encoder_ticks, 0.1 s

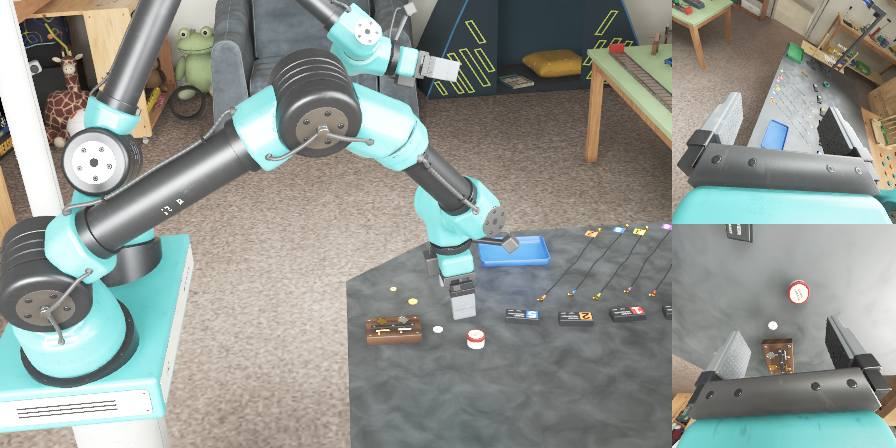R joints -8 56 89 147 -36 32, 650 -39 95, 10 3 -99, 5 -100 -3, 94. L joints -1 22 112 18 -31 159, 694 331 388, 95 4 -29, 11 -97 21, 94. Camera 425 -1256 891, 2 89 -46, 100 -5 -7
1955,2687,3060,3719,1640,2408,94,2037,2304,3324,2254,1701,3854,94

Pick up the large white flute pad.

1941,2707,3041,3741,1588,2429,94,2037,2304,3324,2253,1701,3855,94
